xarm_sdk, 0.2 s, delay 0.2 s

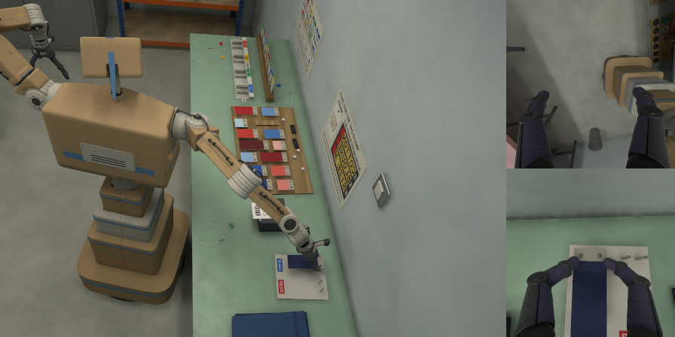R -221 -834 66, 9 -53 -84, -99 -17 1, 37, tips 0 -26 146, 0 27 147. L 288 413 235, 0 0 -100, 0 -100 0, 126, tips 0 75 146, 0 -74 147. Base. Camera -990 -480 1528, 62 -2 -79, 16 -98 15
right.set_servo_cartesian([-220.7, -833.5, 66.1, 179.5, -32.6, -80.0])
right.set_gripper_position(248)
right.move_thumb(0.0, -25.9, 145.9)
right.move_index(0.0, 27.5, 147.2)
left.set_servo_cartesian([288.2, 412.8, 235.3, -180.0, 0.1, 0.0])
left.set_gripper_position(850)
left.move_thumb(0.0, 74.6, 146.0)
left.move_index(0.0, -74.1, 146.5)
base.move(0.0, 0.0, 0.0)

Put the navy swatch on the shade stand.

right.set_servo_cartesian([-220.4, -834.2, 65.8, 179.1, -31.2, -80.1])
right.set_gripper_position(149)
right.move_thumb(0.0, 1.6, 134.4)
right.move_index(0.0, -13.7, 127.1)
left.set_servo_cartesian([288.3, 412.6, 235.3, -180.0, 0.0, 0.0])
